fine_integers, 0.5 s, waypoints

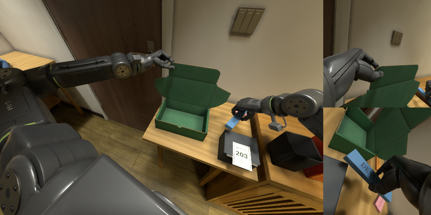R 562 -62 114, 19 -1 -98, 28 96 4, 13, tips 13 21 105, 12 56 106, 6 37 53, -8 34 48, -18 34 43. L 522 248 273, 38 -81 -45, -89 -18 -42, 0, tips 14 -34 104, 15 -46 105, 5 -38 53, -8 -34 48, -18 -34 43. Base. Camera 120 44 507, 57 37 -73, 54 -84 0
56179,-6163,11421,4194,29158,211,1341,1301,2060,10455,1229,5624,10557,573,3697,5323,-795,3424,4819,-1782,3400,4326,52183,24829,27321,16720,-17595,14111,0,1363,-3379,10401,1458,-4593,10541,516,-3765,5301,-802,-3382,4822,-1798,-3441,4295,0,0,0

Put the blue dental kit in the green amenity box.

49604,2494,11630,10050,27446,-630,0,1376,3066,10223,1365,4552,10274,572,3744,5276,-894,3518,4729,-1780,3493,4236,52219,24894,27312,16726,-17593,14113,46,1338,-4143,10121,1553,-3787,10238,516,-3765,5289,-900,-3516,4700,-1755,-3400,4311,-10,-9,-1
